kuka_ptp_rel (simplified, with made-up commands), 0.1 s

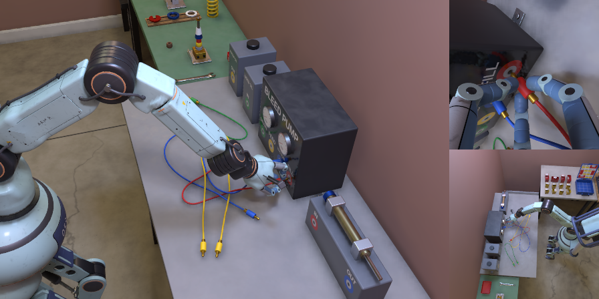R joints 8 41 94 -84 -22 -104, 678 -11 911, 64 27 -72, -74 -5 -67, 13, tips 0 -16 146, 13 4 146, -13 3 146. Torso joints 278. Base. Camera 363 -894 1931, 13 70 -70, 99 -17 1

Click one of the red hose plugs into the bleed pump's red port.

PTP_REL {A1 -0.04, A2 0.33, A3 -0.76, A4 -1.09, A5 -0.05, A6 1.40}
GRIP(0.0)
